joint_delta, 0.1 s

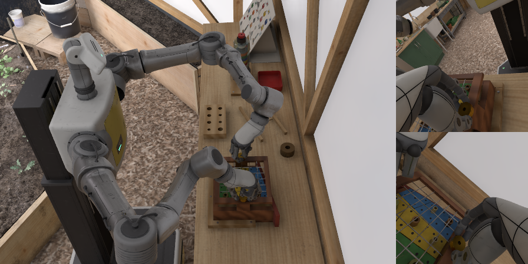R joints 77 81 -82 139 50 -65 81, 563 -235 138, 0 0 -100, 99 13 0, 25, tips 15 30 133, 27 71 135, 7 70 135, -11 46 60. L joints 91 33 -73 86 130 -78 -72, 569 -49 136, 0 0 -100, 76 65 0, 17, tips 16 -34 133, 26 -70 136, 5 -65 134, -11 -46 60. Torso joints 646. Base. Camera 517 -1117 1268, -7 73 -69, 100 3 -7

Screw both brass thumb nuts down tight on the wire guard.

R501500501501502499500504t500498500i500502500m500503500r500499502 L501500500502501496498485t499478492i497515495m501506497r500501500 B500500500
